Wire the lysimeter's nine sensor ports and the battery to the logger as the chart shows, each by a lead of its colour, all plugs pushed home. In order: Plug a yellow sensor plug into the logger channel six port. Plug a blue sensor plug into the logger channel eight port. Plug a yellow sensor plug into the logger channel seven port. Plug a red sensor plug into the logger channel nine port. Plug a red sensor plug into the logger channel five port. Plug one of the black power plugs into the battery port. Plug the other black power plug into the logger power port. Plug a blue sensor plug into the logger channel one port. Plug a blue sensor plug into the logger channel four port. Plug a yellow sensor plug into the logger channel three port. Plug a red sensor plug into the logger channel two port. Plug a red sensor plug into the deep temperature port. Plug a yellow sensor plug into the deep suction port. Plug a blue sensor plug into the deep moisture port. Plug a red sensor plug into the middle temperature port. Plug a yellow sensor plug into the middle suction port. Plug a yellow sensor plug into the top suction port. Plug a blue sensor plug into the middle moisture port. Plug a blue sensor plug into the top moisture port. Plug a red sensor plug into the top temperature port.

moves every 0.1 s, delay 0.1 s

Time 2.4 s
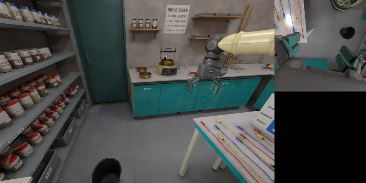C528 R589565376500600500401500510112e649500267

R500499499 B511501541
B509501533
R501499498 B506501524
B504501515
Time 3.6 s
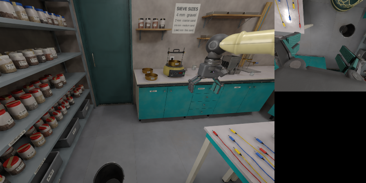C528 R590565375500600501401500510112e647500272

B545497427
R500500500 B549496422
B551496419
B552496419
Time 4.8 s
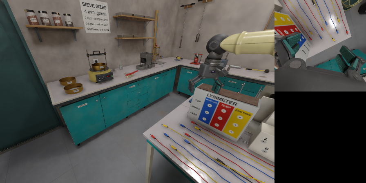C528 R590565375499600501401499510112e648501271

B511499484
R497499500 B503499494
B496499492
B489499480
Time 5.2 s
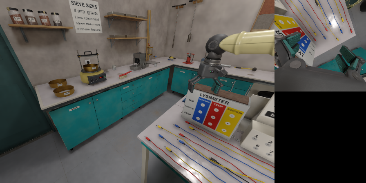C528 R590565376499600500401499510112e648500271

R501498497 B483499466
R503498496 B477500453
B472500442
R500499498 B468501434
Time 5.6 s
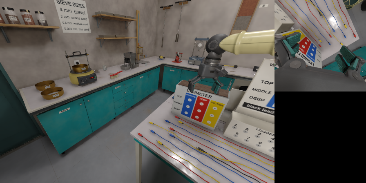C528 R590565375500600500401499510112e647500275

B464502426
B462502421
R500499498 B460502419
B460503419
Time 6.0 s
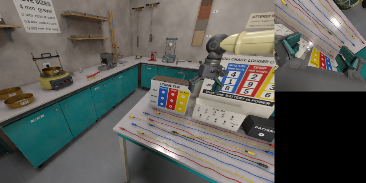C528 R590565375499600501401499510112e647501277

B462503421
B464503427
R498500501 B467502434
B471502443
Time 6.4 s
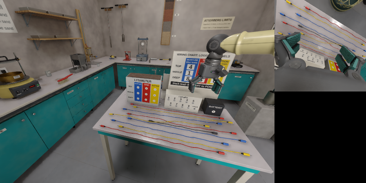C528 R590565375499600501401499510112e647501276

B476501453
R498500501 B483501465
B489501478
R498501503
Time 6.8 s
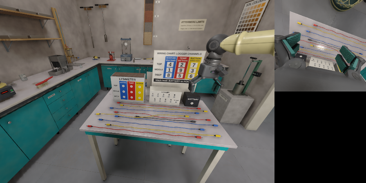C528 R590565375499600501401499510112e648501273

R497500503
hold
R499500500
hold
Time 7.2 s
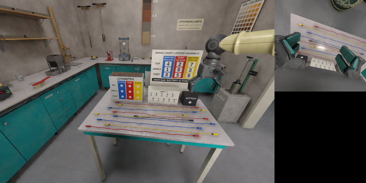C528 R590565376499600501401499510112e648500270

hold
hold
B500500500
R499504500e500504500
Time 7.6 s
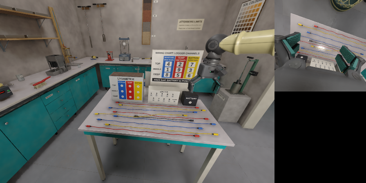C528 R590565375499600501401499510112e648500270

R499510499e500511500
R500518500e500518500
R500523500e500521500
R500526500e501522501
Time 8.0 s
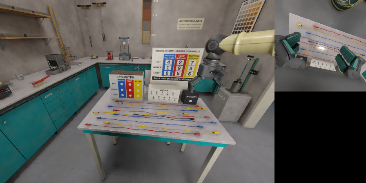C528 R590566375500600501401499510112e648499271

R499523500e501521501
R499520500e500520500
R499519500e499520499
R499520500e500521500
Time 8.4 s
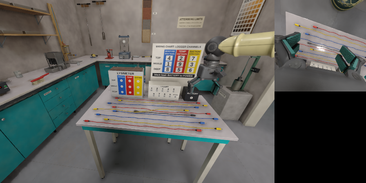C528 R590567375499600501401499510112e648499271

R500520500e500521500
R500520500e500521499
R499521499e500522500
R499520499e500521500
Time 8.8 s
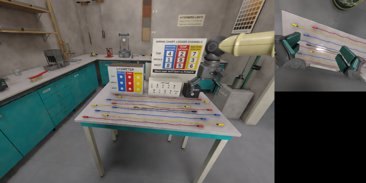C528 R590567376499600501401499510112e648499271

R500517500e500520500
R500512500e499517499
Re499509499
hold
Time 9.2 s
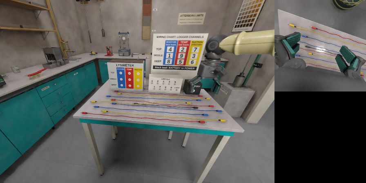C528 R590565375499600501401499510112e648500270

hold
R499501500
hold
R497501501500501501493
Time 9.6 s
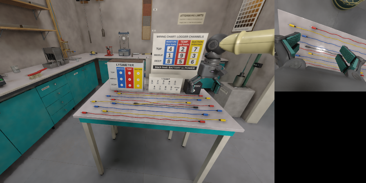C528 R590565375499600501401499510112e648500270

R484506503502508505500
R469511507504515510487
R453512511505518516500e501505508
R442510514506519521494e504510510
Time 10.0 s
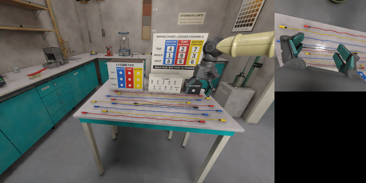C528 R581568378490599505404489525099e647500272

R438506516506520526500e505512510
R437500517505521529493e506513509
R439493519504521530500e506513510
R443488521503521531493e505513511
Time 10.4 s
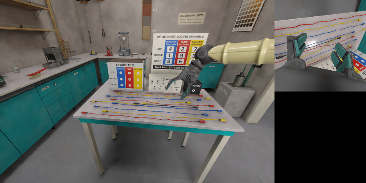C528 R554570385458588520426454549086e648503277

R449484522501522532500e505513511
R456481523500522532494
R464479526499522532500
R471478528498523531493
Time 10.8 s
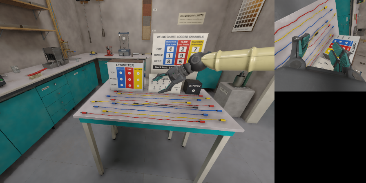C528 R533563395433563538472430566072e648507282

R481479530497524530500
R488480531497524530494
R497483533497525529500
R505487534496526528493
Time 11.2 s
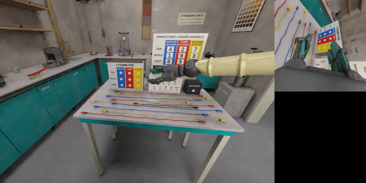C528 R526554409428534561528434570059e646507286

R513490534496527527500
R520494534495528526494e482488509
R528500532495528524500e480487509
R534504530496530523495
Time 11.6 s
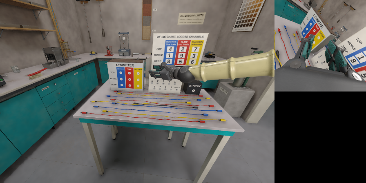C528 R533551423448515584574460554046e640504290

R540510526496531522500
R545516523496532520500
R550520517496533518500e481495514
R553524511496535517500e480496515
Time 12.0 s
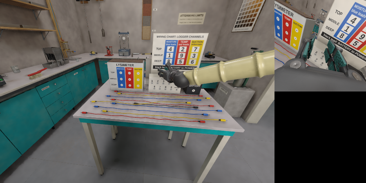C528 R551556434485510598598491516040e633501295

R554527503497536515500e481499517
R555530497497536513500e482501519
R555532489497537510500
R553532480497538508500
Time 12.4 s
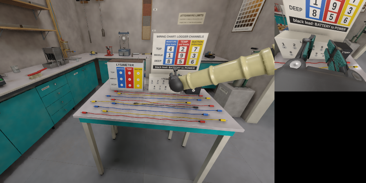C528 R575568435532517593593512466040e627501301

R549531472497538505500
R546529466497539502500
R541525460497539499500e479506521
R534523457496538498500
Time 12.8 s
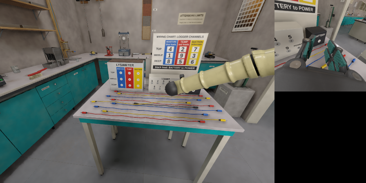C528 R596582422574524562560515422040e621504309

R521529463493533500500e482513524
R510539473491527503500e473509526
R502537485490520504500e467503523
R497528493491513504500e470502518
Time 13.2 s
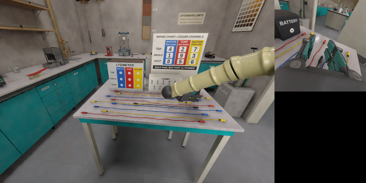C528 R604596408593530523522506403040e612508318

R497517496495507503500e482502510
R499510498e494503505
hold
hold
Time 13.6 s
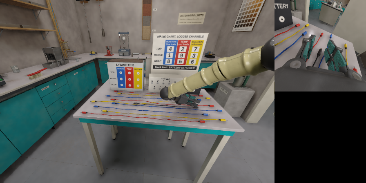C528 R603603407593534512513500401040e604509323

R499500500
hold
hold
hold
R505505496500500500486
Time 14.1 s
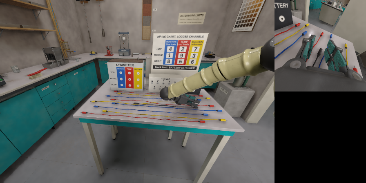C528 R603603407593534512513500401040e604509323

R509511493
R508514495
R503512498
R500509500
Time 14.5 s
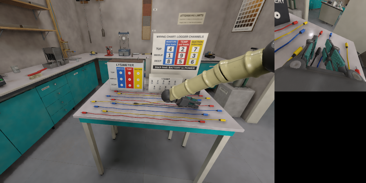C528 R606607406593534512513500401026e606510324

R500505500
R500504500
R500504500500500500474
hold
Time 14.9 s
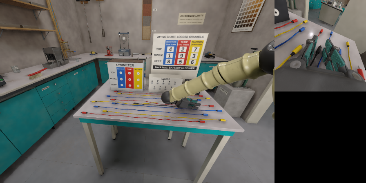C528 R606609406593534512513500401026e606512325

R500504500500500501500
hold
hold
hold
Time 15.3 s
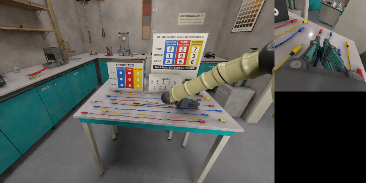C528 R606609405594533512513499401012e606512325

hold
hold
hold
R499487500
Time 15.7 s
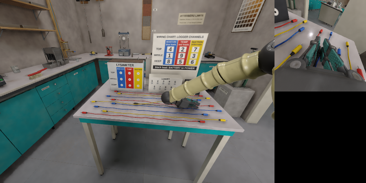C528 R606609405594533512513499401012e606512325

R496468499
R486450500500498501500
R473444502500496500500e478465481
R460451508500494500500e461463486
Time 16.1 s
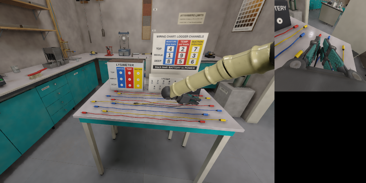C528 R604597405593535514514500401012e606505319

R450459512500493499500
R446463514500491499500
R446465514500489500500
R445463514500488500500
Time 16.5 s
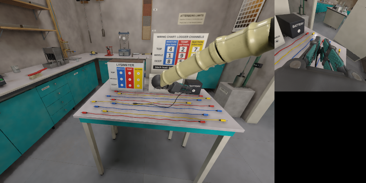C528 R584578410591534523525500403012e591492315

R443463514500488500500
R443464515500488500500
R445464515500488500500
R445463514500487500500
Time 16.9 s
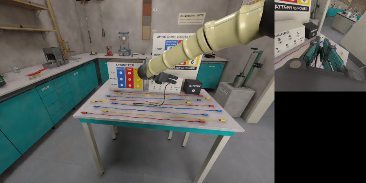C528 R559562416585534539542499409012e579486312

R444463514501487500500
R444462515501488500500
R444462515500489500500
R448459513500490500500
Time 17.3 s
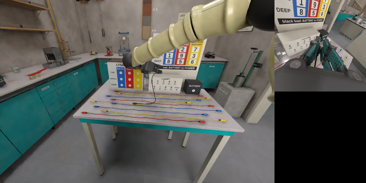C528 R535545422577534554557500418012e568483310

R452455511501492500500
R457450509501495500500
R463447508
R471452506
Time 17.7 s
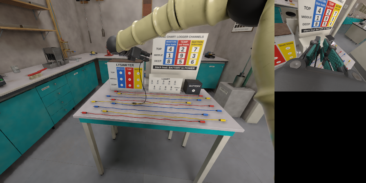C528 R514526427571535562566500425012e556481309

R479459503
R487467497
R492472491
R495474488
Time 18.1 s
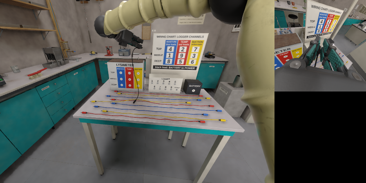C528 R504508428570535562566500425012e547480307

R496475487
R495485485
R493495483
R493499482
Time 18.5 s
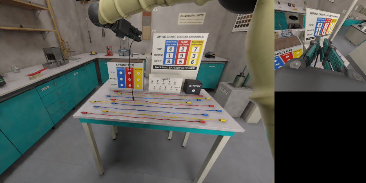C528 R501498422570534562566500425012e547477303

R493500481
R493500481
R493500482
R493507485
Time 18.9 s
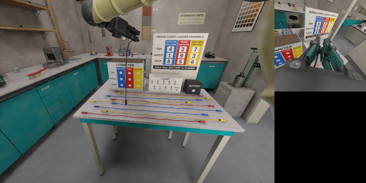C528 R498498414570534562566500425012e547474298

R494514487
R495518488
R496517488
R497511491
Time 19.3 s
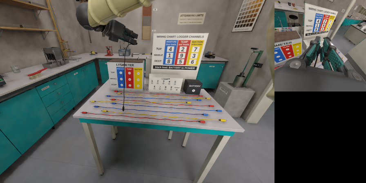C528 R496503408570534562566500425012e547472296

hold
hold
hold
hold
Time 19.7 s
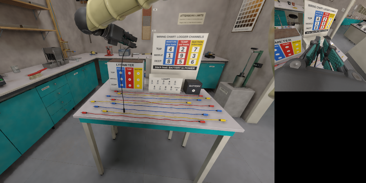C528 R495506406570534562566500425012e547472296

hold
hold
hold
R514512498
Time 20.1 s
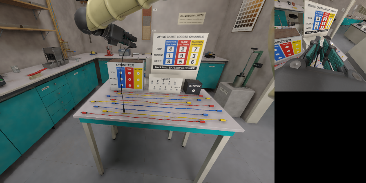C528 R495506406570534562566500425012e547472296

R531524496
R546534495
R552540494499502501500
R552544492499506500500
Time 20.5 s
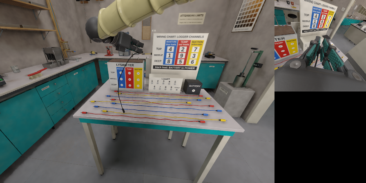C528 R506515404570534563566500425012e557471295

R551545491499510500500
R550545488500513500500
R550546486500514500500
R549547486499516500500
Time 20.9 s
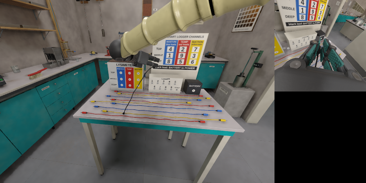C528 R529534400577534554557500418012e570473297

R549548486499517501500
R548548485500517500500e498505507
R548548484500516500500e491503506
R546546484500516500500e500509512
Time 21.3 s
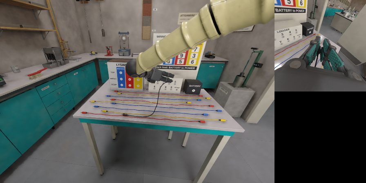C528 R551556394588534534537500407012e574476301

R547548486500515501500e496508512
R550549486500514500500e497509513
R546546485500512500500e510514516
R546548487500507501500
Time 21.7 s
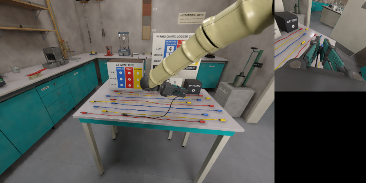C528 R572577388593534515515500401012e573480306

R547550489500503501500
R540545492500501500500
R531540495
R520533497
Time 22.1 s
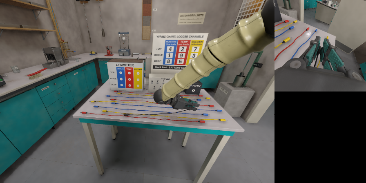C528 R591598383594534508508500400012e582488313

R511525498
R503513499
hold
hold
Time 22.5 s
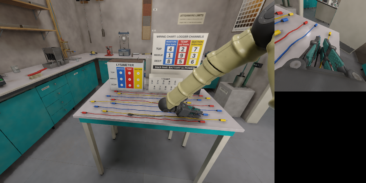C528 R597609382594534508508500400012e585493318

R499499500500500500511
hold
hold
R500500500
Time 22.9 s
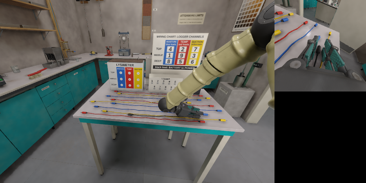C528 R597609382594534508508500400023e584493318

R500497500
R500483500
R502468503500500500503
R513466514
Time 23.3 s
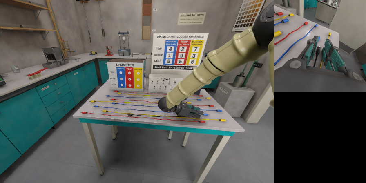C528 R597606382594534508509500400023e585492316

R525474528500499500507
R536487541
R540495546500498500504
R541498547
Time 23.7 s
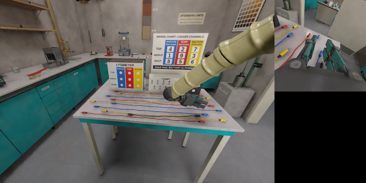C528 R607595393594534508509500400030e589489312

R541498547500497500504
R541499548
R541499548501497500500
R539502548
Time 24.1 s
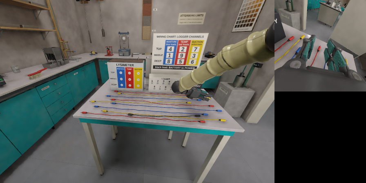C528 R625594414593535510511499401038e596498318

R537506546500497499500
R531511541
R524514533501498500503
R515513518501498500500
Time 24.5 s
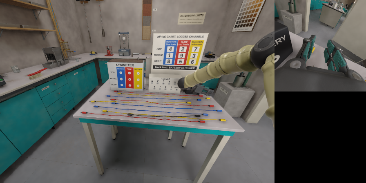C528 R642596433593535511513499401038e600510326

R508511506
R503506500
R500503500
hold
